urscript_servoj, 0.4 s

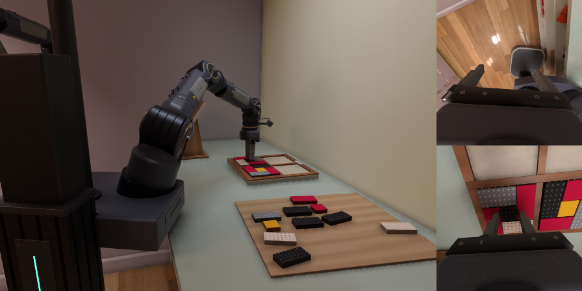R joints 0 66 -52 53 31 66 33, 604 -412 53, 0 0 -100, -93 -37 0, 43. L joints 1 -5 3 106 -20 80 6, 341 287 313, 0 0 -100, 0 -100 0, 110. Torso joints 524. Base. Camera -722 -454 436, 96 13 -25, 14 -99 -1
servoj([-0.0016, 1.1489, -0.9104, 0.9291, 0.5366, 1.1522, 0.5842]) # right
rq_move(155) # right
servoj([0.0195, -0.0801, 0.0509, 1.8471, -0.3507, 1.3972, 0.0964]) # left
rq_move(0) # left
set_torso([0.524])
set_base([0.000, 0.000, 0.0000])

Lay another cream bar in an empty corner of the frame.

servoj([0.0103, 0.9916, -0.9261, 1.1471, 0.5069, 1.0783, 0.4478]) # right
rq_move(147) # right
set_base([0.000, 0.000, 0.0004])
